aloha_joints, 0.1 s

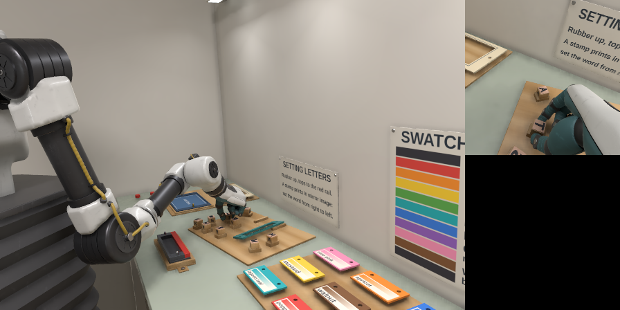R joints 5 10 100 -1 -63 52, 510 -295 32, 27 31 -91, 75 -66 0, 6, tips 15 33 125, 16 64 126, 6 44 70, -10 40 62, -21 39 56. Torso joints 423. Base. Camera -433 -726 409, 91 38 -18, 38 -92 -7
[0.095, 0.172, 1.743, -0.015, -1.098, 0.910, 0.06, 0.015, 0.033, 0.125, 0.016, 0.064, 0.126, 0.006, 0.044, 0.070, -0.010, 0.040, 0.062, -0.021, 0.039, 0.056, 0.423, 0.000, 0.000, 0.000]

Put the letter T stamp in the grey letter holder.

[0.110, 0.301, 1.740, 0.324, -1.083, 0.620, 0.00, 0.016, 0.040, 0.123, 0.016, 0.057, 0.124, 0.006, 0.044, 0.069, -0.010, 0.040, 0.061, -0.020, 0.039, 0.056, 0.423, 0.000, 0.000, 0.000]
